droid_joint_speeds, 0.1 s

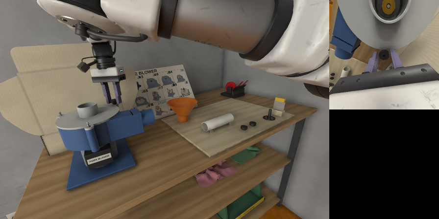R joints -67 110 97 81 -111 -87 -147, 763 257 204, -1 0 -100, 71 71 0, 34. Torso joints 642. Base. Camera 186 326 362, 84 -40 -36, -46 -88 -9

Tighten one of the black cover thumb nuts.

[-0.01, 0.01, 0.00, 0.02, 0.00, 0.01, -0.04, 1.00, 0.000, 0.000, 0.000, 0.00]
